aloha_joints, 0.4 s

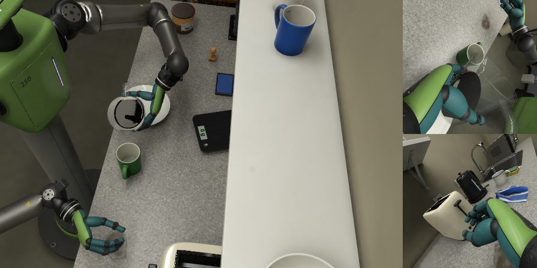R joints 1 50 -27 134 -31 -65 151, 516 -263 1044, 89 40 -23, 43 -90 10, 17, tips 14 31 124, 21 63 125, 4 63 125, -12 64 122, -27 65 109. L joints 52 57 -54 117 117 -78 54, 332 107 1062, -82 -48 -31, -55 50 67, 96, tips 14 10 123, 21 -112 120, 4 -111 124, -13 -108 122, -28 -104 103. Camera 798 -484 2040, -18 52 -83, 91 41 6
[0.902, 0.994, -0.937, 2.050, 2.045, -1.355, 0.941, 1.00, 0.014, 0.010, 0.123, 0.021, -0.112, 0.120, 0.004, -0.111, 0.124, -0.013, -0.108, 0.122, -0.028, -0.104, 0.103, 0.020, 0.875, -0.469, 2.337, -0.543, -1.127, 2.629, 0.18, 0.014, 0.031, 0.124, 0.021, 0.063, 0.125, 0.004, 0.063, 0.125, -0.012, 0.064, 0.122, -0.027, 0.065, 0.109]

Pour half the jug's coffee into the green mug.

[1.008, 0.902, -1.012, 2.005, 1.997, -1.486, 1.134, 0.95, 0.013, -0.007, 0.125, 0.021, -0.094, 0.125, 0.005, -0.093, 0.126, -0.012, -0.097, 0.124, -0.029, -0.104, 0.103, 0.019, 0.876, -0.469, 2.337, -0.543, -1.125, 2.630, 0.18, 0.015, 0.031, 0.124, 0.021, 0.063, 0.125, 0.004, 0.063, 0.125, -0.012, 0.063, 0.122, -0.027, 0.066, 0.109]
